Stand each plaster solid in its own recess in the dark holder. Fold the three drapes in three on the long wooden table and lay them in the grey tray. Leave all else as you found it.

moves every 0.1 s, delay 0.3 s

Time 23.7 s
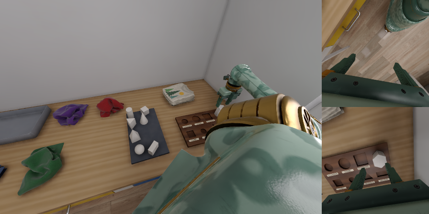C546 R592619370500600501597500523056e607571298 L392604197500600500573500432110e406539127 E451546

R457499481
R457499481
R457499481
R457499481e497496513
R457499481
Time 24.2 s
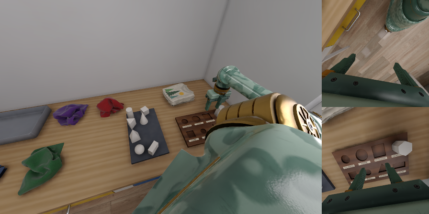C546 R570618360500600501597500522056e608568299 L392604197500600500573500432110e406539127 E451546

R457498481
R458498481
R459499480500499501503
R463500480500494501500
R467500480499488501503
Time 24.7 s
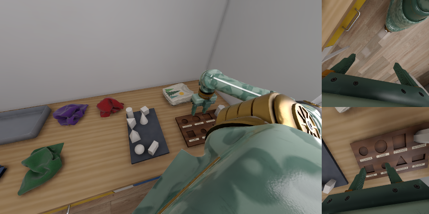C546 R548617350500600500597500522056e606564308 L392604197500600500573500432110e407539126 E451546

R469501480499485501500
R470501480500483501503
R471501479500483501500
R471501479500483501503
R471501479499482501500
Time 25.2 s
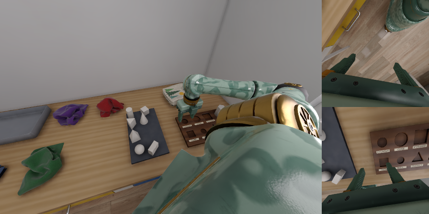C546 R530617340500600500592500538065e599557322 L392604197500600500573500432110e406539127 E451546

R472501480499482501503
R473501481500483501500
R473501480500483501503
R472501479499483501500
R471502480499483501500
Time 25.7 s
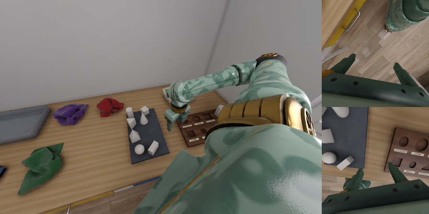C546 R516618330500600500576500565071e579534342 L392604197500600500573500432110e406539126 E451546

R471505480499484501500
R471509481500487501500e438489507
R473513484500492501500
R476516486499497501503
R482515490
